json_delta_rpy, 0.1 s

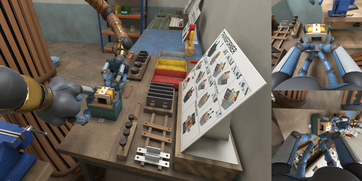R 476 -236 185, -6 71 -71, 66 56 50, 35, tips 0 -28 179, 27 0 179, 0 27 179, -27 0 179. L 454 23 95, 7 -88 -47, -68 -39 62, 22, tips 0 21 179, 22 0 179, 0 -21 179, -21 0 179. Base. Camera 788 -573 542, -27 77 -58, 95 32 0

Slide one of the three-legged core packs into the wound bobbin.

{"left": {"position": {"x": 0.7, "y": -7.8, "z": -0.7}}}
